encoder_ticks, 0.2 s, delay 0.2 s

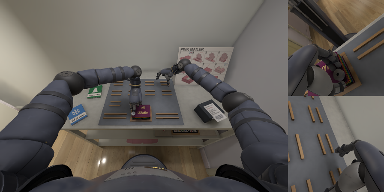R joints 64 30 -65 65 77 -54 -19, 681 -150 89, 1 2 -100, 71 71 2, 95, tips 16 -9 124, 24 102 126, 7 102 126, -10 40 66, -21 39 59. L joints 80 14 -101 69 116 -96 -127, 468 67 71, 0 0 -100, 100 -2 0, 31, tips 15 -24 124, 23 -70 126, 6 -69 125, -10 -40 61, -22 -41 55. Torso joints 711. Base. Head 0 52. Camera 125 0 615, 61 0 -79, 0 -100 0
2776,2393,1305,2790,2925,1438,1835,95,16,-9,124,24,102,126,7,102,126,-10,40,66,-21,39,59,2962,2206,896,2829,3363,950,599,31,15,-24,124,23,-70,126,6,-69,125,-10,-40,61,-22,-41,55,711,0,0,2048,2047,2641

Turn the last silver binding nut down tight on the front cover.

2777,2394,1306,2790,2924,1438,1835,95,16,-9,124,24,102,126,6,101,125,-10,40,66,-21,39,59,2934,2381,942,2988,3402,1245,1048,31,14,-24,124,23,-69,126,6,-69,125,-10,-40,64,-21,-39,59,711,0,0,2048,2048,2639
